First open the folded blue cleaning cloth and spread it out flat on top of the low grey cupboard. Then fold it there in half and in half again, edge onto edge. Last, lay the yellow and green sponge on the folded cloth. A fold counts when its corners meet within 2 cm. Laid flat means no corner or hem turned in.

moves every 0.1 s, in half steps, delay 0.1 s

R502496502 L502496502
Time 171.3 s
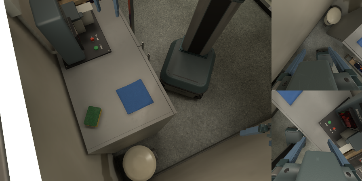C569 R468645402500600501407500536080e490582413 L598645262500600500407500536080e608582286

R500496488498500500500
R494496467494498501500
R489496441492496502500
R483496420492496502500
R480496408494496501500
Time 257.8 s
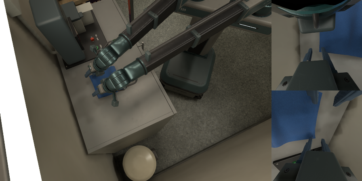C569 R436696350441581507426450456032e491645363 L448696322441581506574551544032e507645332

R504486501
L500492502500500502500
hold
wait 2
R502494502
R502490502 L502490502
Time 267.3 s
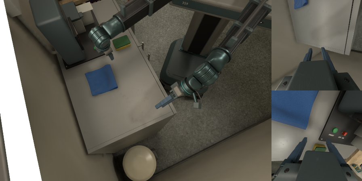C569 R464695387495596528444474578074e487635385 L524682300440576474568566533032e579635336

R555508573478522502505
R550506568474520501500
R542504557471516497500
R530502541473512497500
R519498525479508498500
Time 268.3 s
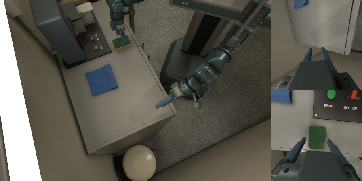C569 R477697405500600499460501591079e499635417 L524682300440576474568565533032e579635336

R502502502 L502502502
R502516502e500518498 L502516502e500518500
R502530502e500534498 L502530502e500534500
R502536502e500540498 L502536500e500540500
R502532502e498534498 L502532500e500534500
R502516502e498520498 L502516502e500520500
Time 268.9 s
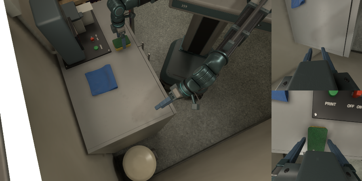C569 R477705405500600499460500591079e499642417 L524690300440576474568565533032e579642336

hold
hold
hold
hold
R500498500500500500497
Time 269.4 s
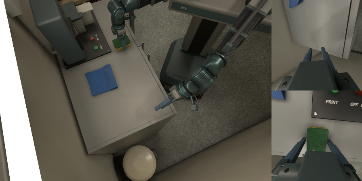C569 R477706405500600499460500591079e500643417 L524691300440576474568565533032e579643336

R500498500500500500496
R502498502
hold
hold
R502498502500500500497
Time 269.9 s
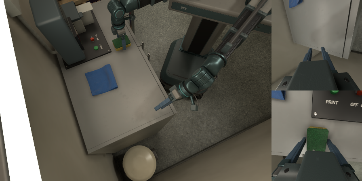C569 R477706405500600499460500591072e499643417 L524691300440576474568565533032e579643336

hold
R502498500500500500497
hold
R502498502500500500497
hold
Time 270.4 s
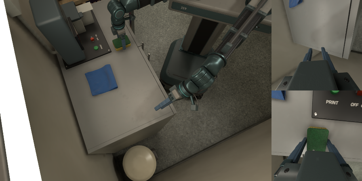C569 R477706405500600500460500591066e499643417 L524691300440576474568565533032e579643336

R500498502500500500497
hold
R502498502500500500497
hold
R502498502500500502497
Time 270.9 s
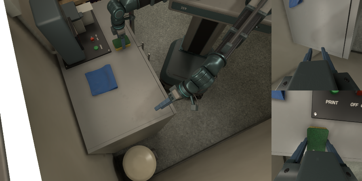C569 R477706405500600500460500591058e499643417 L524691300440576474568565533032e579643336

hold
R502498500500500500497
hold
hold
R502498502498500500497
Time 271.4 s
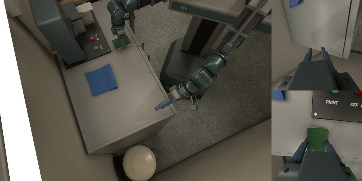C569 R477706405500600500460500591056e499643417 L524691300440576474568565533032e579643336

hold
hold
hold
R502490502e500494498 L502490502e500494500
R502476502e500480498 L502476502e500480500
R502462502e500466498 L502462502e500466500
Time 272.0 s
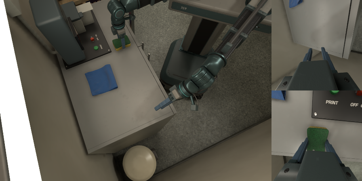C569 R477705405500600499460501591054e499641417 L524690300440576474568565533032e579641336

R502456502e500460498 L502456502e500460500
R502464502e500466498 L502464502e500466500
R502480502e500484498 L502480502e500484500
hold
hold
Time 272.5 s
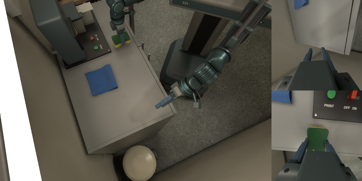C569 R477697405500600499460501591054e499634417 L524682300440576474568565533032e579634336

R492498481
R482496459
R471498434
R464496421
R461496414
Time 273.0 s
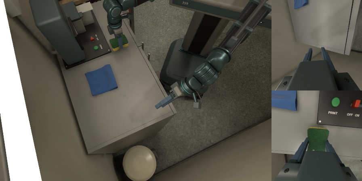C569 R472697394500600499460500591054e492635405 L524682300440576474568565533032e579635336

R461496412
R461496412
R463496411
R463496411
R461496414
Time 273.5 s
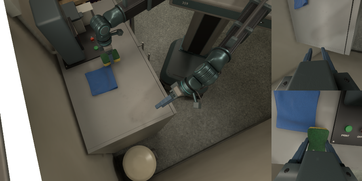C569 R461698370500600500460500591054e480635382 L524682300440576474568565533032e579635336

R461496414
R464496417
R470496430
R478496449
R489496476
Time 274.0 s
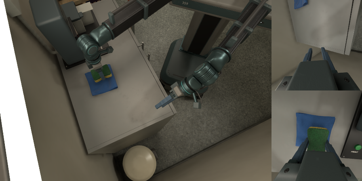C569 R451698348500600500460500591054e469635363 L524682300440576474568565533032e579635336

R499496494
hold
hold
R502496500
hold
hold
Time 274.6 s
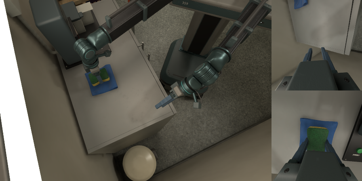C569 R450698346500600499460501591054e469635362 L524682300440576474568565533032e579635336

hold
R502500502 L502502500
R502514502e500518498 L502514500e500518498
R502528502e500532498 L502528502e500532500
R502532502e500536498 L502532502e500536500
R502522502e500526498 L502524502e498526500
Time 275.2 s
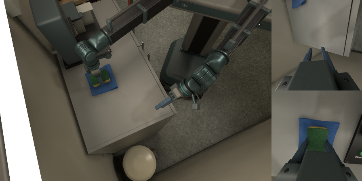C569 R450704346500600499460501591054e469640363 L524689300440576474568565533032e579640336

hold
hold
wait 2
R502496500500500500526
hold
R502496502
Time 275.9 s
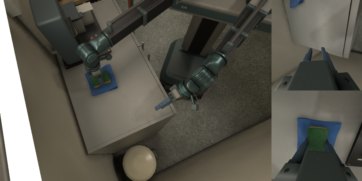C569 R450705346500600499460501591054e469642362 L524689300440576474568565533032e579642336

hold
hold
hold
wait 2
R502494500 L502494502
R502486500e500490498 L502486502e500490500
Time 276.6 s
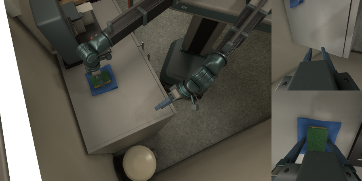C569 R450704346500600499460501591080e469641362 L524689300440576474568565533032e579641336

R502470502e500474498 L502470500e500474498
R502454502e500462498 L502454500e500462500
R502442502e498456498 L502442502e504456501
R502438502e498456498 L502440502e507456503
R502440502e498456498 L502444502e502456502
